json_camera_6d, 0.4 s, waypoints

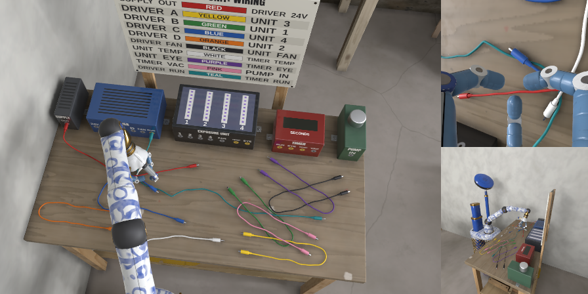R -243 102 1515, 34 61 72, -73 -31 61, 24, tips 0 -21 132, 17 10 131, -17 10 131. Base. Camera 1478, 0 -42 -91
{"arm": {"position": [-0.243, 0.102, 1.515], "rotation": [-0.597, 0.729, -0.336, -0.727, -0.314, 0.611], "gripper": 0.024, "thumb": [0.000, -0.021, 0.132], "index": [0.017, 0.010, 0.131], "middle": [-0.017, 0.010, 0.131]}, "base": [0.000, 0.000, 0.000]}

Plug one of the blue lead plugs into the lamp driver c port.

{"arm": {"position": [-0.260, 0.115, 1.535], "rotation": [-0.556, 0.756, -0.346, -0.679, -0.173, 0.713], "gripper": 0.028, "thumb": [0.000, -0.021, 0.132], "index": [0.019, 0.011, 0.132], "middle": [-0.019, 0.011, 0.132]}, "base": [0.000, 0.000, 0.000]}
